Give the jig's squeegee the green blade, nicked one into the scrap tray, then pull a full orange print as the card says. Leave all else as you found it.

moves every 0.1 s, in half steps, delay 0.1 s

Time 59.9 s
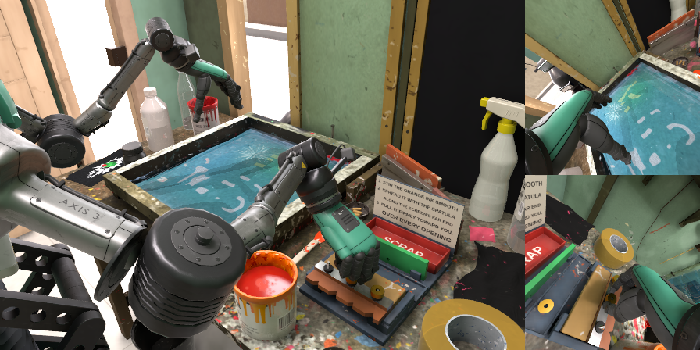C531 R535631379500600500575500434006t516532624i516562624m506544569r490540562l479540556e481570321 L470592481499600500420499441096t515512623i521394624m504394625r487393622l472396602e383594455

R499498496502384499500t500517495i502487496m500500497r500500497l500500498e485448402
R499498496502386499500m500500497l500500498
R500498494502386499500m500500497r500501497l500501498
R500500494502388499500t499517494m500500497l500501498
R502500494502402499500e492458464
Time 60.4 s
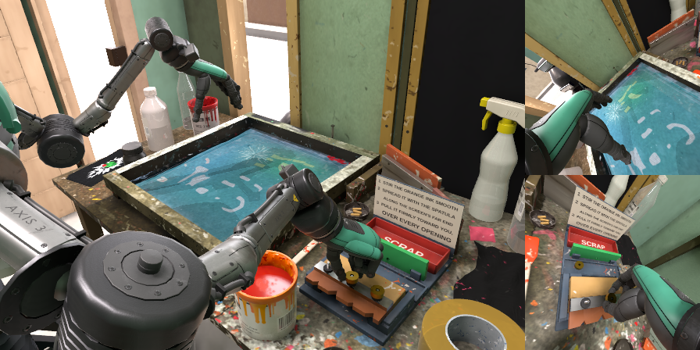C531 R534631379499600500595501531005t517533624i516562625m507544565r491540558l479541552e477559298 L470592481500600500420499441096t515512623i521394624m504394625r487393622l472396602e383594455

R502500494502420499500t498516495m500501498r499501499l500501499
R504498495502430499500
R504500495502432499500
R504500495502432499500i502486495r500502499
R504498495502432501500
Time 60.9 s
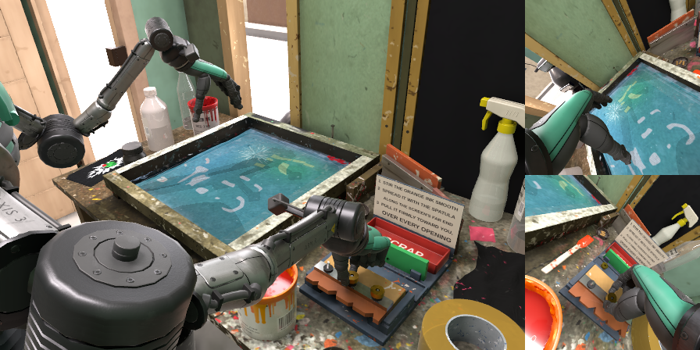C531 R534631378500600500553500585006t517533624i516562625m507545562r490542556l478542551e476552294 L470592481500600500420500441096t515512623i521394624m504394625r487393622l472396602e383594455

R506498495502428501500
R505498497502418499500
R502498499504408499500
R504498499504398499500e531528584
R504498501502390499500
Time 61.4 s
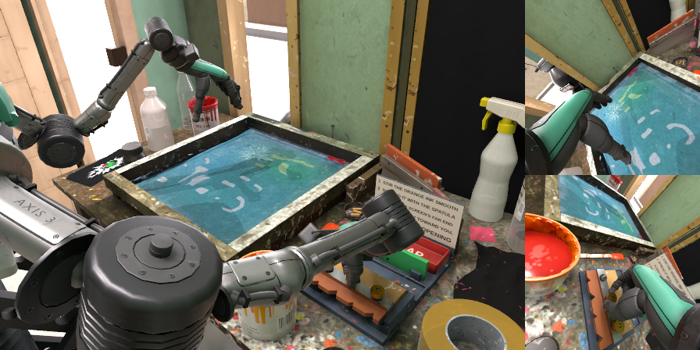C531 R534631377500600500483500599005t516534624i516563625m507545562r490543556l478542551e479558302 L470592481500600500420500441096t515512623i521394624m504394625r487393622l472396602e383594455

R503498503502386499500
R503498505502390499500
R501496504500426500500
R498496506500468500500
hold
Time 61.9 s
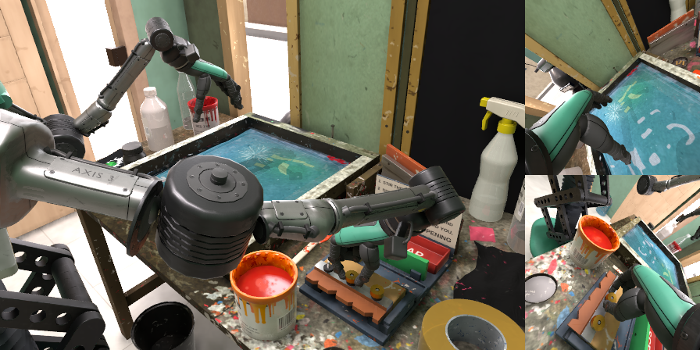C531 R534631377500600500416500555005t517534624i516563625m507545562r490543556l478542551e486561331 L470592481499600500420500441096t515512623i521394624m504394625r487393622l472396602e383594455

hold
hold
R499498504500498500500t499507498i501492498
R499496502500502500500t501500500i500499500
R499496502498540501500t500499500i500501500
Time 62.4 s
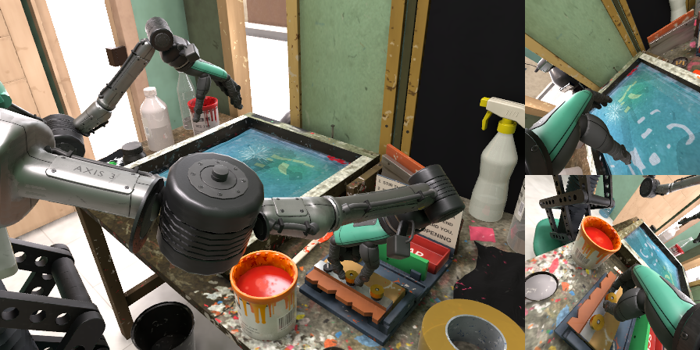C531 R534631377500600501415500553006t517533624i516563625m507545562r490543556l478542551e486560332 L470592481499600500420500441096t515512623i521394624m504394625r487393622l472396602e383594455

R499498502498586501500t500499500i500502500e483500387
R501498498499610502500t499499500i500502500
R499498498501614502500t500498500i500502500
R498498499499608502500t499494500i499505500m500499504r500498504l500498502
R498500499499602502500t499494500i499506500m500498507r500499503l500499503e472462419
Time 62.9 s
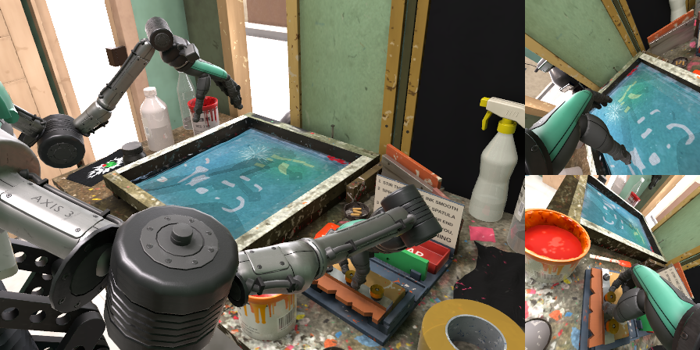C531 R534631377499600499479501598011t517530624i516567625m507545562r490543556l478542551e481560308 L470592480499600500420500441096t515512623i521394624m504394625r487393622l472396602e383594455

R500500500500590500500t499495500i499505500m500498508r500498507l501498506
R502500501500578500500i499500500m500500506l500500504
R501500502500570500500t499499500i500497500m500501505r500500504l500500502
R499500502500566500500i500497500r500500502l500500502
R499500502500568500500r500500502
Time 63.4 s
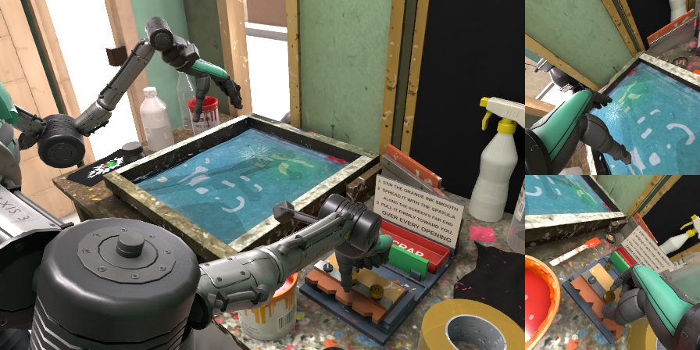C531 R534631377499600500550500587018t515524624i515571625m507544573r490541564l478540557e477552294 L470592481499600500420499441096t515512623i521394624m504394625r487393622l472396602e383594455

R504498501500570500500
R504498501498572499500r500500501l501500501
R504498501498586499500
R504500501498602499500l500499501
R503498503498612499500
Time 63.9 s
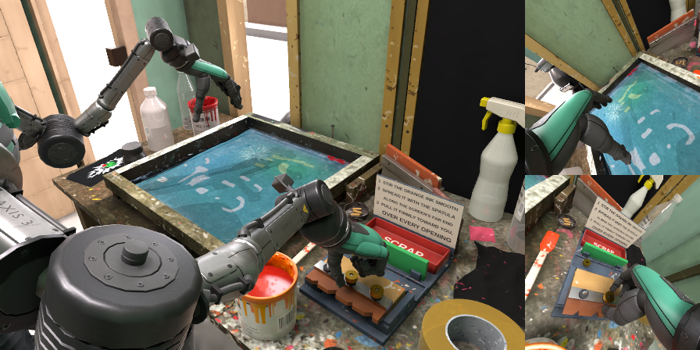C531 R534631378499600501594501535018t515524624i515570625m507544574r490541566l479540559e476554295 L470592481499600500420500441096t515512623i521394624m504394625r487393622l472396602e383594455

R501500502498616501500
R501500502498618501500
R499500502498616501500
R499500502495616503500e512538606
R498502499495612503500
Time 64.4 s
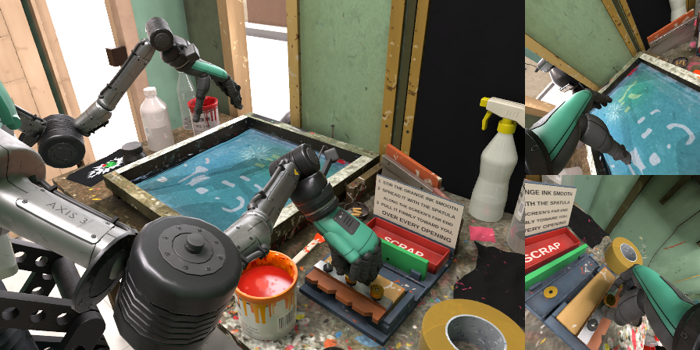C531 R535630378501600502578501438018t515524624i515570625m507544574r490541566l478539560e481566314 L470592481499600500420500441096t515512623i521394624m504394625r487393622l472396602e383594455

R498500501497578503500
R496502501497534503500
hold
R498498499500500500500
hold
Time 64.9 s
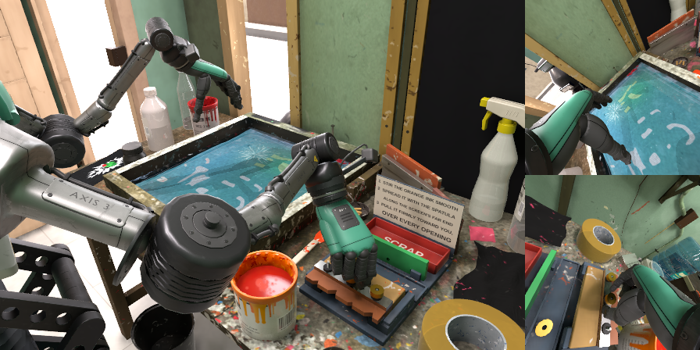C531 R535631378500600500543500410018t515524624i515570625m507544574r490541566l478539560e482571329 L470592481499600500420500441096t515512623i521394624m504394625r487393622l472396602e383594455

hold
Rt500502500i500498500
Rt500505500i500495500
Rt500505500i500495500
Rt500505500i500495500
Rt500502499i500497499l501500500
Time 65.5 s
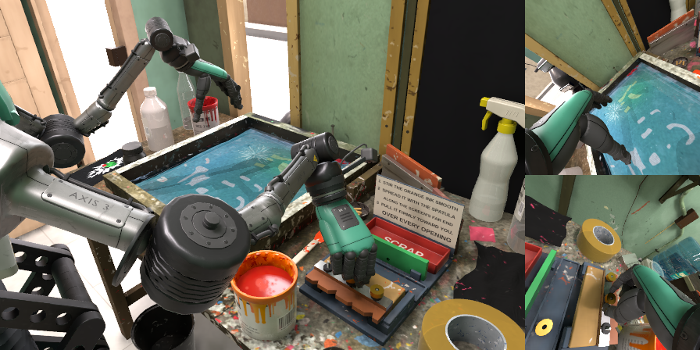C531 R535631378500600500543500410011t515528625i515565626m507544574r490541566l478539560e482571329 L470592481499600500420500441096t515512623i521394624m504394625r487393622l472396602e383594455

Rt500507498i501493498m500500499r500500499l501501499
Rt501513496i502487496m500500497r500500497l501500497
Rt501516495i502484495l501500497
R500498500500498500500m500500497r500500497l501500497
R501498498500464500500t502516495m500500497r500500497l501500497
R501498498502420499500m500500497
